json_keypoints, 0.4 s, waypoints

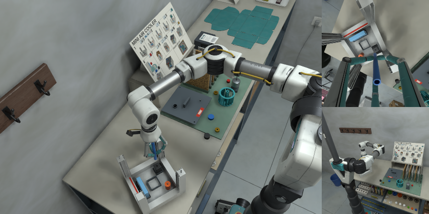R 529 92 191, -1 -1 -100, 4 -100 1, 9, tips 0 -11 198, 9 5 199, -9 5 200. Base. Camera 160 542 1217, 36 -52 -78, -87 -49 -7
{"arm": {"points": [529.6, 92.9, 310.5, 528.3, 106.5, 190.4, 529.5, 77.7, 190.6], "thumb": [0.0, -11.1, 198.3], "index": [9.4, 5.3, 199.3], "middle": [-9.4, 4.9, 199.5]}, "base": [0.0, 0.0, 0.000]}

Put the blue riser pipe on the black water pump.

{"arm": {"points": [528.4, 91.8, 254.9, 528.0, 101.6, 134.9, 528.8, 81.6, 134.9], "thumb": [0.0, -3.9, 195.8], "index": [-3.6, -1.1, 194.1], "middle": [4.0, -1.4, 194.5]}, "base": [0.0, 0.1, 0.000]}
